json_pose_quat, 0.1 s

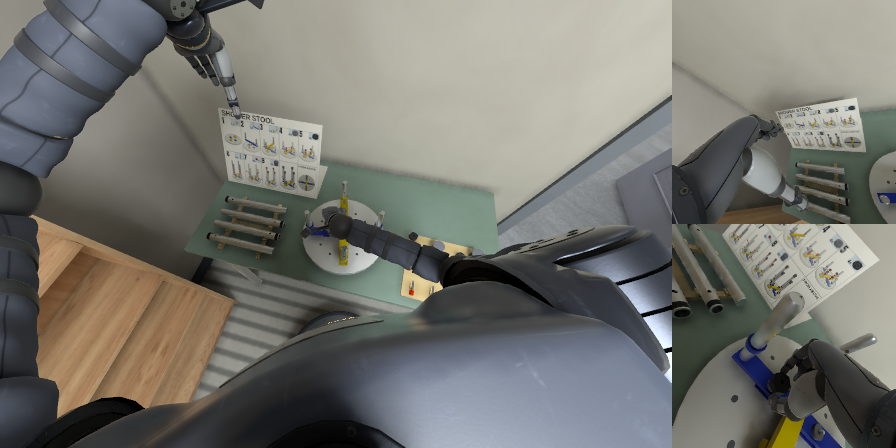R 479 -129 72, 0 0 -100, 100 -10 0, 22, tips 16 20 124, 15 70 125, 7 44 70, -10 41 63, -22 40 57. L 603 24 539, 0 0 -100, -100 0 0, 96, tips 15 12 123, 21 -106 124, 4 -106 125, -13 -107 122, -28 -104 102. Base. Head -20 62. Camera 111 -22 819, 44 -16 -88, -34 -94 0
{"right": {"position": [0.479, -0.129, 0.072], "rotation": [0.000, -0.741, -0.672, -0.001], "gripper": 0.022, "thumb": [0.016, 0.020, 0.124], "index": [0.015, 0.070, 0.125], "middle": [0.007, 0.044, 0.070], "ring": [-0.010, 0.041, 0.063], "little": [-0.022, 0.040, 0.057]}, "left": {"position": [0.603, 0.024, 0.539], "rotation": [0.000, 0.707, -0.707, 0.000], "gripper": 0.096, "thumb": [0.015, 0.012, 0.123], "index": [0.021, -0.106, 0.124], "middle": [0.004, -0.106, 0.125], "ring": [-0.013, -0.107, 0.122], "little": [-0.028, -0.104, 0.102]}, "base": [0.000, 0.000, 0.000], "head": [-0.348, 1.082]}

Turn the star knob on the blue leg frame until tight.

{"right": {"position": [0.479, -0.130, 0.072], "rotation": [0.000, -0.741, -0.671, 0.000], "gripper": 0.016, "thumb": [-0.001, 0.026, 0.124], "index": [0.032, 0.065, 0.125], "middle": [0.007, 0.044, 0.069], "little": [-0.021, 0.040, 0.057]}, "head": [-0.345, 1.081]}
